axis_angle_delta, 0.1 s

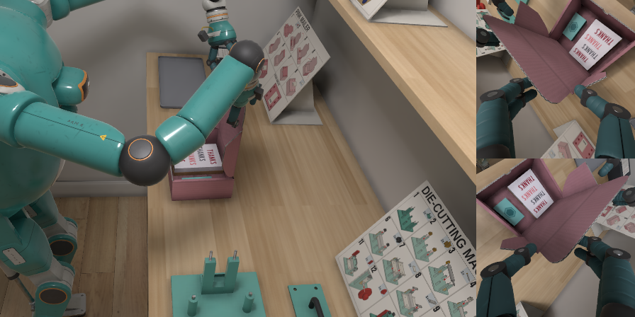R 567 -111 1089, 17 48 -86, 53 69 49, 59, tips 0 -39 145, 12 37 147, -12 38 146. L 563 63 1089, 22 -47 -85, -56 65 -51, 59, tips 0 38 145, 12 -37 146, -12 -37 146. Base. Camera 292 -1074 1723, 22 75 -62, 97 -18 13

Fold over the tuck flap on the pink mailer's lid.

right position: -0.3 1.6 0.0; rotation: -0.01 -0.82 0.58 1.7; gripper: 5.9; thumb: 0.0 0.0 0.0; index: 0.0 0.0 0.0; middle: 0.0 0.0 0.0
left position: -0.2 -1.6 0.0; rotation: -0.01 -0.82 -0.58 1.7; gripper: 5.9; thumb: 0.0 0.0 0.0; index: 0.0 0.0 0.0; middle: 0.0 0.0 0.0
base: 0.0 0.0 0.0
